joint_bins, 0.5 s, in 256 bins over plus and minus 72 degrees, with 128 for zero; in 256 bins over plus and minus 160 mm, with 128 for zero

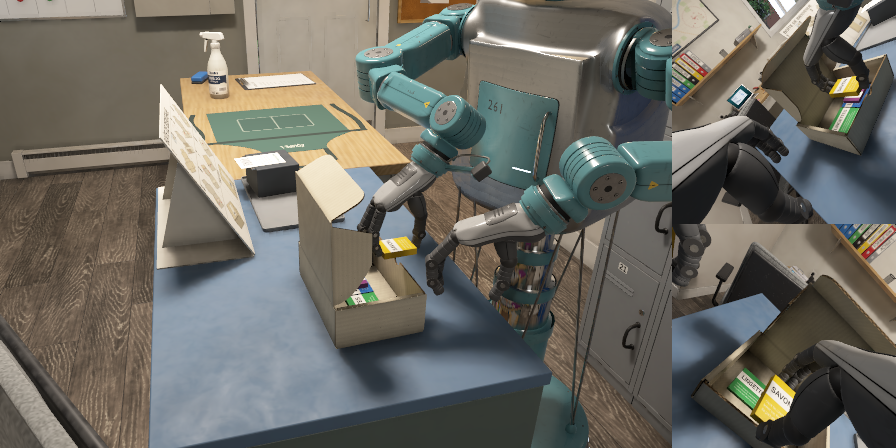R joints 85 -10 -92 74 44 -94 101, 502 97 972, -1 0 -100, 96 -29 0, 53, tips 15 10 125, 21 77 125, 4 78 126. L joints 71 67 -70 100 90 -45 -13, 530 288 1003, 10 -9 -99, -75 65 -13, 61, tips 15 -9 124, 21 -85 125, 4 -85 125. Torso joints 342. Base. Camera 1042 739 1430, -49 -75 -45, -83 55 0

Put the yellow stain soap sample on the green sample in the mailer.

117 120 124 94 121 150 116 101 128 128 128 128 128 128 128 128 128 128 128 128 128 128 128 128 164 128 128 128 128 128 128 128 128 128 128 128 128 128
